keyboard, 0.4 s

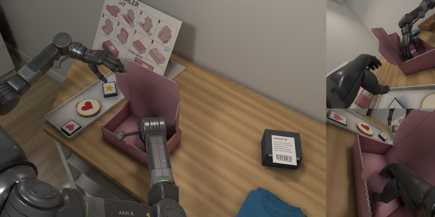R -77 1030 781, 0 100 1, -25 -1 97, 58, tips 15 12 124, 21 83 125, 4 86 125, -13 89 122, -27 89 109. L -208 920 1008, 54 82 -19, -77 58 27, 67, tips 15 -6 124, 21 -88 125, 4 -88 126, -12 -88 122, -27 -88 109. Base. Camera 1047, -1 74 68, 100 1 0

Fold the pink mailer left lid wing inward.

R> z8 thumb 0 -1 1 middle 0 1 0 L> a1 f3 s32 q1
